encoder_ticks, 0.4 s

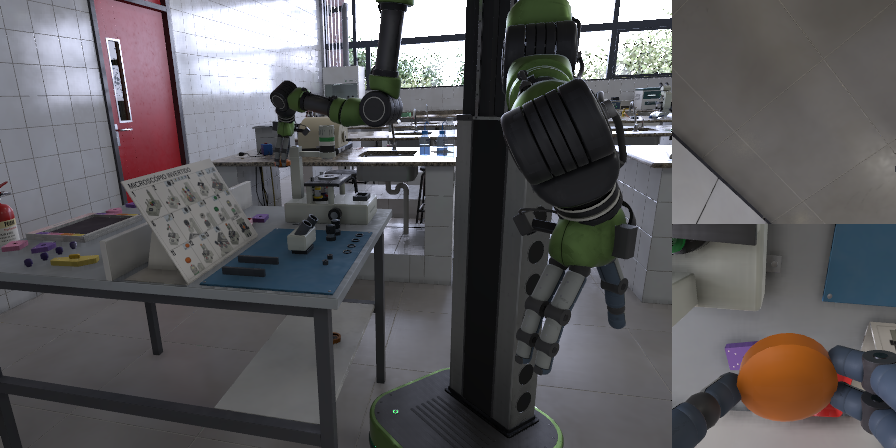R joints 60 1 104 -32 -79 -113, 264 -633 229, 13 -10 -99, 57 82 0, 47, tips 0 -31 145, 12 33 146, -12 32 146. L joints 41 33 50 -27 -113 -45, 443 593 176, 0 0 -100, -100 0 0, 126, tips 0 75 145, 12 -74 147, -12 -74 147. Torso joints 819. Base. Camera 889 856 438, -47 -84 -27, -87 50 -4
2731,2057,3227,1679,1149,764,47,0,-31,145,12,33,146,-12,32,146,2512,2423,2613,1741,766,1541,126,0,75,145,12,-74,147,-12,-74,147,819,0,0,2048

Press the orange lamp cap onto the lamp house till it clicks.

2836,2066,3421,1725,1004,565,32,0,-5,136,12,10,140,-12,11,140,2512,2423,2613,1741,766,1541,126,0,75,145,12,-74,147,-12,-74,147,819,0,0,2048
